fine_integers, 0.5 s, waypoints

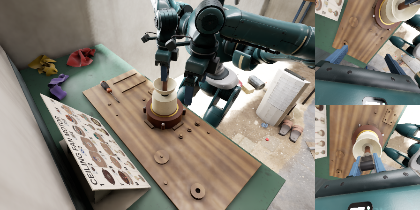R 385 44 1076, 0 0 -100, -85 -53 0, 34. L 427 225 1139, -1 0 -100, -95 -33 1, 110. Base. Camera 784 460 1485, -46 -54 -71, -75 66 -1
38507,4425,107573,-27453,15270,55,3385,42705,22470,113902,25533,-18188,-45,10956,0,0,0

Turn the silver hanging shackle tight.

38500,4437,107660,-24112,20118,67,4785,42784,22416,113891,25659,-18121,-53,10956,6,-10,-1
